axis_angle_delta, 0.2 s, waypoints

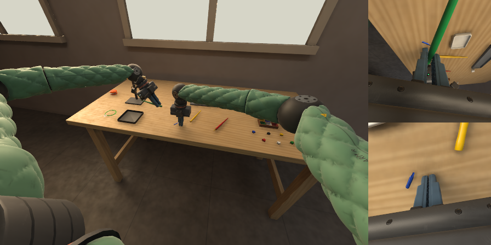R 752 348 12, 0 0 -100, 20 -98 0, 1. L 737 489 122, 15 -51 -85, 98 -5 20, 9. Camera 141 45 543, 72 33 -61, 42 -91 0

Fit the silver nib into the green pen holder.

right position: 0.0 -0.2 1.1; rotation: -0.19 -0.02 -0.98 1.5; gripper: 0.0
left position: 0.0 0.0 0.0; rotation: -0.09 -1.00 0.01 0.5; gripper: 0.0
